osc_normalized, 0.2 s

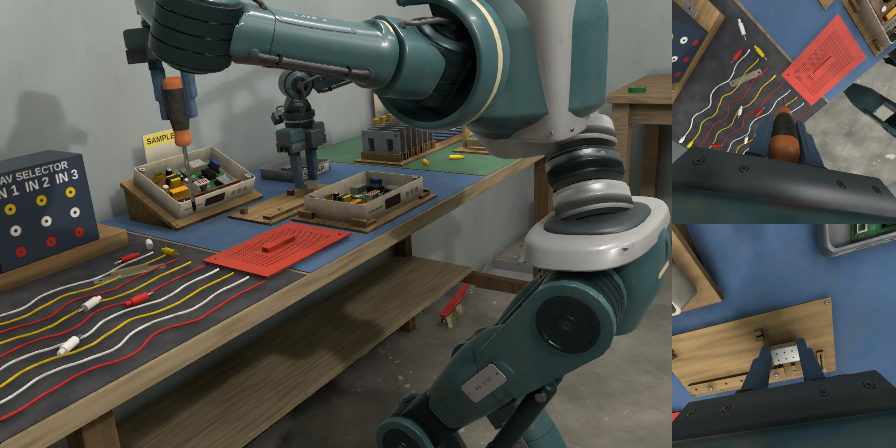R 533 -55 28, -1 0 -100, -2 -100 0, 35. L 401 360 254, -2 1 -100, -86 -51 1, 29. Base. Camera -381 975 376, 60 -74 -31, -79 -61 -8

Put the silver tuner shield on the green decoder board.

[-0.037, -0.001, 0.198, 0.000, 0.000, 0.000, 0.42, 0.000, 0.000, 0.000, 0.000, 0.000, 0.000, 1.00, 0.000, 0.000, 0.000]
